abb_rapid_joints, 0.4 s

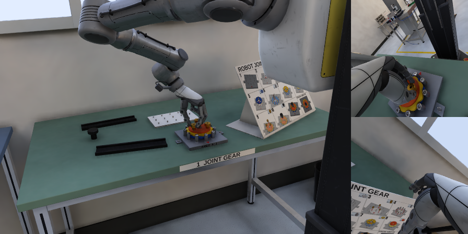R joints 46 89 -37 114 -108 66 -137, 560 -358 354, 0 0 -100, 100 0 0, 104, tips 9 -10 133, 25 112 135, 7 113 135, -11 113 131. L joints 68 53 -93 106 115 -48 -80, 490 153 74, 1 0 -100, 60 80 0, 15, tips 16 -37 134, 25 -68 135, 6 -67 135, -11 -46 60. Torso joints 881. Base. Camera -458 552 514, 88 -30 -37, -35 -94 -5
T_ROB_R: MoveAbsJ [46.4,88.5,-37.0,114.4,-107.7,66.0,-137.4], vmax, fine, tool0;
T_ROB_R: g_MoveTo 103.7;
T_ROB_R: Set_thumb [8.8,-10.0,133.1];
T_ROB_R: Set_index [24.9,112.3,134.9];
T_ROB_R: Set_middle [6.5,112.7,135.3];
T_ROB_R: Set_ring [-11.4,113.1,131.3];
T_ROB_L: MoveAbsJ [68.3,53.1,-93.2,105.7,115.2,-48.5,-80.2], vmax, fine, tool0;
T_ROB_L: g_MoveTo 14.9;
T_ROB_L: Set_thumb [16.3,-36.5,133.7];
T_ROB_L: Set_index [25.4,-68.3,135.1];
T_ROB_L: Set_middle [5.9,-67.0,135.0];
T_ROB_L: Set_ring [-10.7,-46.2,60.2];
Set_torso [881.2];
Set_base [0.0,0.0,0.0];

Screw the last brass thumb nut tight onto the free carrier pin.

T_ROB_R: MoveAbsJ [46.3,88.7,-36.9,114.6,-107.7,66.0,-137.3], vmax, fine, tool0;
T_ROB_R: Set_thumb [8.8,-9.9,133.1];
T_ROB_R: Set_index [24.9,112.2,134.9];
T_ROB_R: Set_ring [-11.4,113.1,131.4];
T_ROB_L: MoveAbsJ [73.0,40.1,-94.6,96.9,113.5,-77.7,-117.1], vmax, fine, tool0;
T_ROB_L: g_MoveTo 0.0;
T_ROB_L: Set_thumb [16.3,-56.5,126.7];
T_ROB_L: Set_index [23.2,-55.4,131.0];
T_ROB_L: Set_middle [5.9,-56.7,130.8];
T_ROB_L: Set_ring [-10.6,-45.4,60.8];
